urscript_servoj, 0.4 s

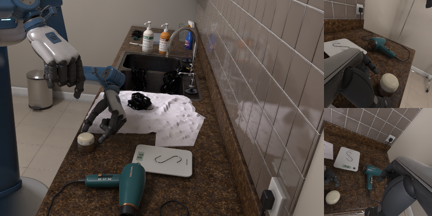R joints 88 31 -91 120 -127 75 -103, 642 34 299, -4 5 -100, 95 30 -2, 58, tips 22 9 177, 22 116 178, 8 62 105, -14 57 94, -30 56 85. L joints -12 13 7 117 53 -61 16, 581 188 55, 6 -73 -68, -100 -7 -1, 52, tips 22 -16 177, 22 -117 178, 9 -62 105, -14 -57 94, -31 -55 84. Torso joints 591. Camera 1529 -447 721, -62 66 -43, 69 72 10
servoj([1.5331, 0.5493, -1.5944, 2.0917, -2.2090, 1.3093, -1.7988]) # right
rq_move(146) # right
set_thumb([0.022, 0.009, 0.177]) # right
set_index([0.022, 0.116, 0.178]) # right
set_middle([0.008, 0.062, 0.105]) # right
set_ring([-0.014, 0.057, 0.094]) # right
set_little([-0.030, 0.056, 0.085]) # right
servoj([-0.2022, 0.2309, 0.1145, 2.0369, 0.9169, -1.0726, 0.2747]) # left
rq_move(158) # left
set_thumb([0.022, -0.016, 0.177]) # left
set_index([0.022, -0.117, 0.178]) # left
set_middle([0.009, -0.062, 0.105]) # left
set_ring([-0.014, -0.057, 0.094]) # left
set_little([-0.031, -0.055, 0.084]) # left
set_torso([0.591])

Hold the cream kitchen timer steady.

servoj([1.3948, 0.5319, -1.6550, 2.0454, -2.3050, 1.0615, -1.9461]) # right
rq_move(181) # right
set_thumb([0.022, 0.021, 0.177]) # right
set_index([0.022, 0.106, 0.178]) # right
set_middle([0.008, 0.062, 0.104]) # right
set_ring([-0.014, 0.057, 0.093]) # right
set_little([-0.030, 0.056, 0.084]) # right
servoj([-0.2076, 0.2266, 0.0710, 2.0086, 0.8945, -1.0186, 0.2735]) # left
rq_move(157) # left
set_thumb([0.021, -0.017, 0.177]) # left
set_middle([0.009, -0.062, 0.106]) # left
set_little([-0.030, -0.055, 0.084]) # left
